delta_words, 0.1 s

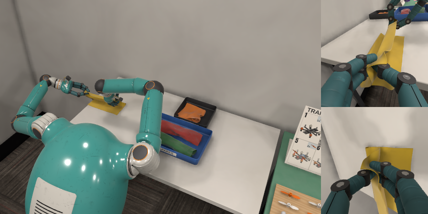R -200 1101 1374, 21 81 54, -38 58 -72, 0, tips 0 -4 145, 12 0 145, -12 2 148. L -383 1107 1453, 96 29 -2, -8 18 -98, 0, tips 0 2 146, 12 -4 147, -12 -3 147. Base. Camera 1163, 3 64 77, 100 -5 0

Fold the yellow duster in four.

R left 2 down 9 near 5 tipaway 1 tipright 1t500525484i500482490m500479488 L left 2 down 9 near 5 tipaway 1t500474483i500523487m500520488 B500500500
